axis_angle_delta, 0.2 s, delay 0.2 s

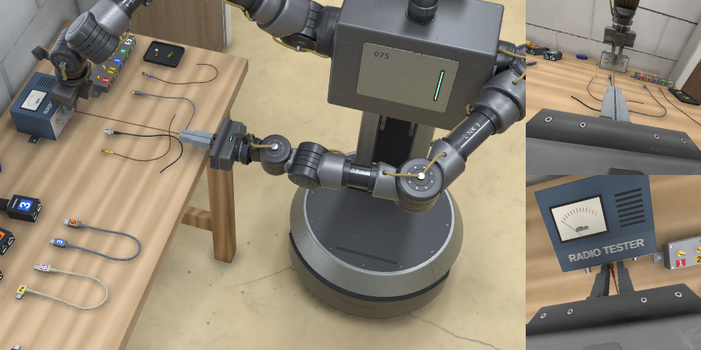R 413 -717 51, -5 -24 -97, -100 0 5, 15. L 412 -438 47, 3 -100 -1, -100 -3 -1, 0. Camera 1408 40 1358, -58 -17 -80, -29 96 0

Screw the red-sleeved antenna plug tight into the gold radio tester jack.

right position: 0.2 0.1 -0.2; rotation: -0.01 1.00 -0.01 4.7; gripper: 0.9
left position: 0.0 0.0 0.0; rotation: -0.88 0.25 -0.39 0.1; gripper: 0.3
